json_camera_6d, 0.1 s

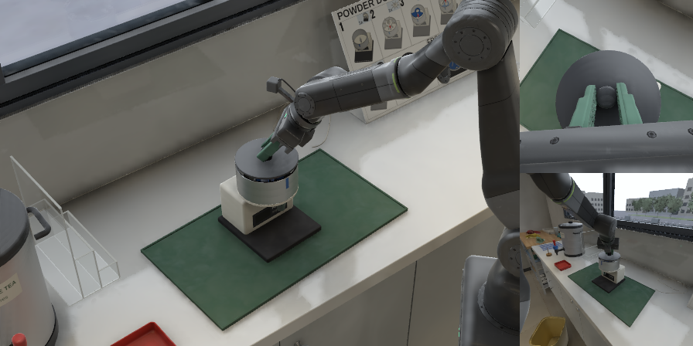R 12 -48 1827, -56 51 65, 28 -63 73, 24. Camera 1367, -4 -76 -64
{"arm": {"position": [0.012, -0.048, 1.827], "rotation": [-0.782, -0.588, -0.207, 0.278, -0.626, 0.728], "gripper": 0.024}}

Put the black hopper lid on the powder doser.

{"arm": {"position": [0.013, -0.043, 1.831], "rotation": [-0.783, -0.587, -0.206, 0.279, -0.627, 0.728], "gripper": 0.000}}
